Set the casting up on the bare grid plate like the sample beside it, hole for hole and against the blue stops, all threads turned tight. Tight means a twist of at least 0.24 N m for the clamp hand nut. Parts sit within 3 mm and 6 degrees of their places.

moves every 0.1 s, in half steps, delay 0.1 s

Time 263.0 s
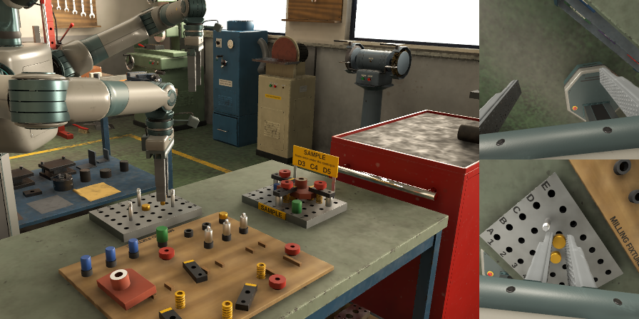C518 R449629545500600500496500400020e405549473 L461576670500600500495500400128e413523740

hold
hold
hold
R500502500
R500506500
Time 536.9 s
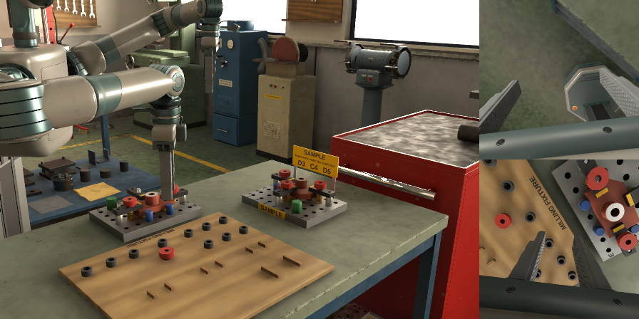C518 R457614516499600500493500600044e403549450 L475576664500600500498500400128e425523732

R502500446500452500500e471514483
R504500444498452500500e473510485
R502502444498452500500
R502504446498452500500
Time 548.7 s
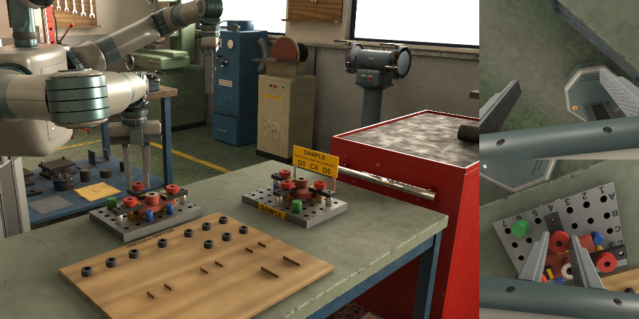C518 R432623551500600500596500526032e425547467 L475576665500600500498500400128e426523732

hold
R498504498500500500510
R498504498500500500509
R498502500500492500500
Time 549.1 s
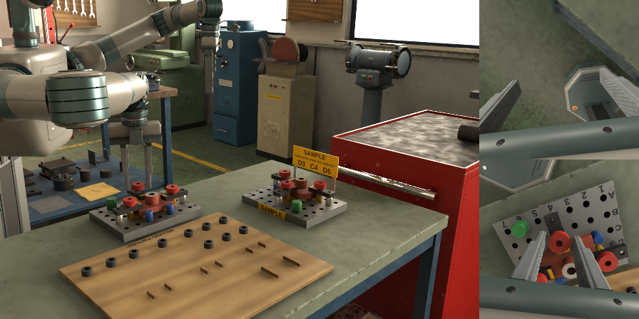C518 R432623551500600500597500526042e425547467 L475576665500600500498500400128e426523732

R498498500500454500500
R498496500500410500500
R498496500500378500500
R498498500500366500500e502504502
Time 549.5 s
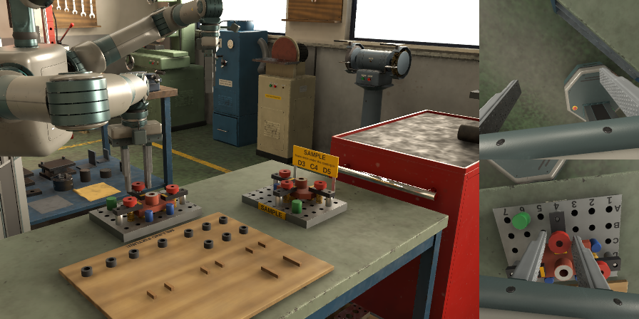C518 R432623551500600500583500555041e425548466 L475576664500600500498500400128e426523732

R498500500500362500500
R498500500500362500500
R498498500500362498500e502508502
R498498500500362498500
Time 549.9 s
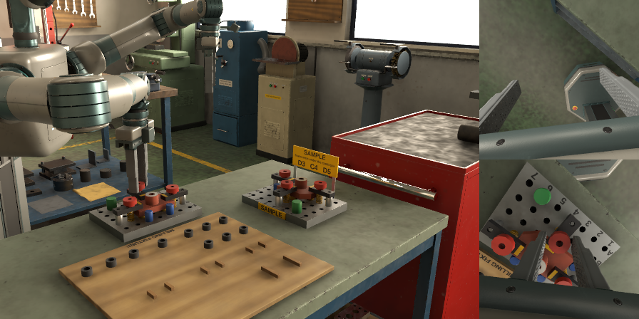C518 R432623551499600500516500599041e425549467 L475576664500600500498500400128e425523732

R498498500500362500500e502502500
R498498500500362500500
R498498500500362500500
R498498500500362500500e500506496
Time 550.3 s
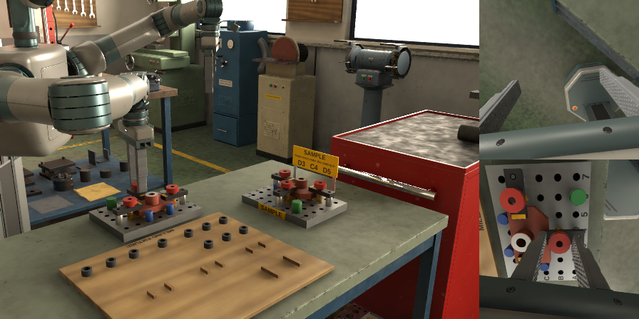C518 R432623551500600500438500578041e426549467 L475576664500600500498500400128e426523732

R498498498500362500500
R498498500500362500500e500502498
R498498500500362500500
R498498500500362500500
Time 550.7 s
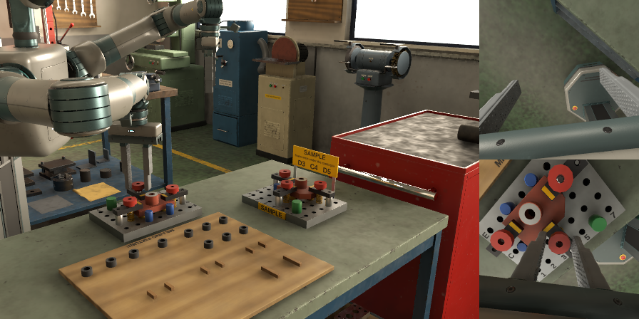C518 R432623551500600500400500507041e425550467 L475576664500600500498500400128e425523732

R498498500500362500500e500504500
R498498500500362500500
R498498500500362500500
R498498500500362500500e500506498
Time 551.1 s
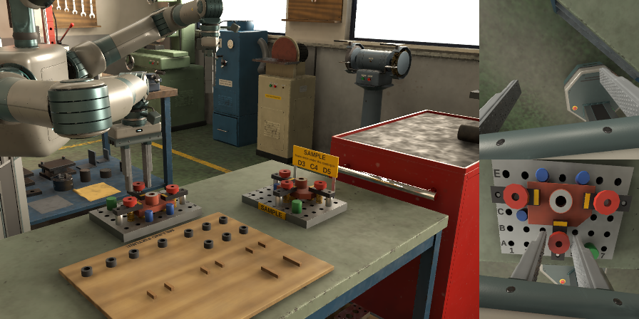C518 R432623551500600500428500431041e425551466 L475576664500600500498500400128e425523732

R498498500500362500500
R498498500500362500500
R498498500500362500500e500504498
R498498500500362500500
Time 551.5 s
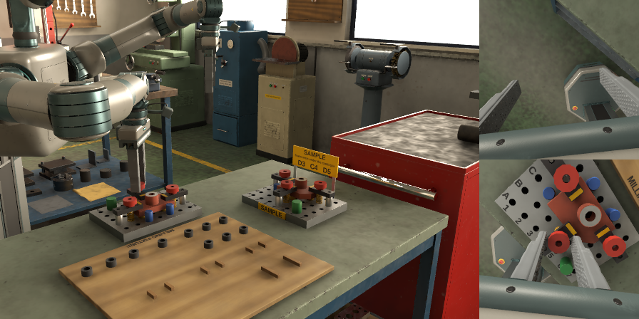C518 R432623551500600500503500400041e425552466 L475576664500600500498500400128e426523732

R498498500500362500500
R498498500500362500500e502506502
R498498500500362500500
R498498500500370498500e502502504
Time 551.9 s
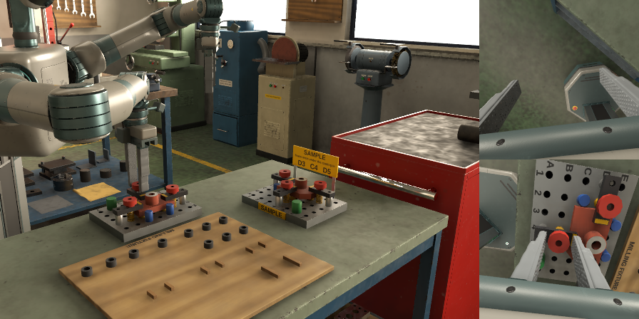C518 R432623551500600500576501435041e425553466 L475576664500600500498500400128e426523732

R498498500500410498500
R498498500500454498500
R498500500500486500500
R498500500500496500482
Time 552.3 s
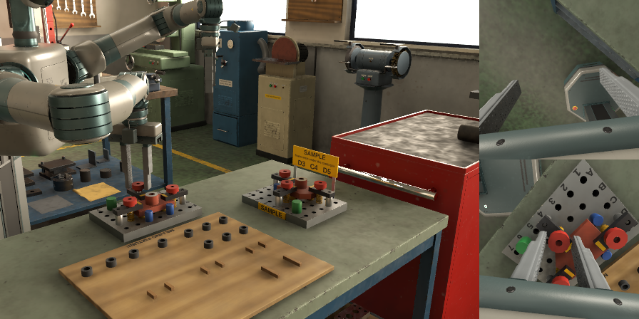C518 R432623551500600500598500479041e425553466 L475576664500600500498500400128e426523733

R498498500500500500500
R498498500
hold
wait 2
R498498500500546500500
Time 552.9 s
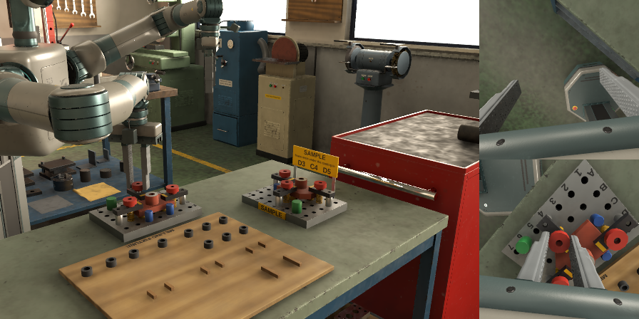C518 R432623551500600500598500480032e425554466 L475576664500600500498500400128e426523733

R498498500500592500500e500494502
R498498500500628500500
R500498500500636500500
R500498500500638500500e500496500
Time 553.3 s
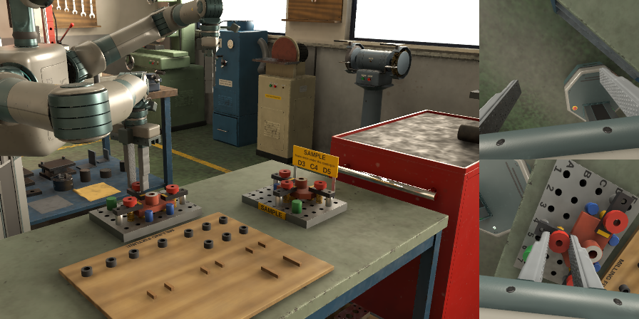C518 R432623551500600500581500441031e425553466 L475576664500600500498500400128e426523732

R500498500500638500500
R500498500500638500490
R500498500500638500500e500494500
R500498498500638500500
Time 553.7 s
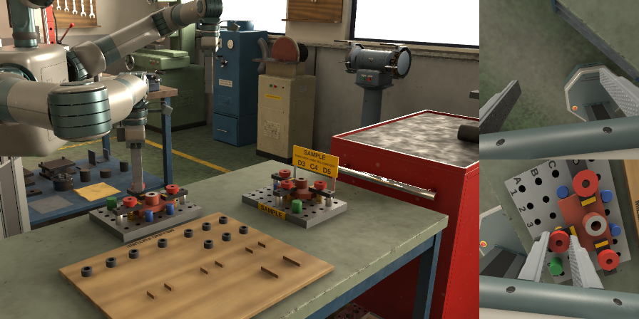C518 R432623551500600500511500401031e425552466 L475576664500600500498500400128e426523732

R500498498500638500500
R500498498500638500500e500496502
R500498498500638500500
R500498498500638500500e500492502
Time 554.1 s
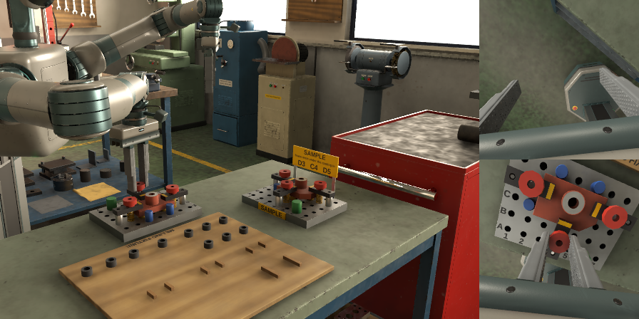C518 R432623551500600500434500425031e425552466 L475576665500600500498500400128e426523732

R500498498500640500500
R500498498500640500500e500494502
R498498498500638500500
R498498498500638500500e500494502
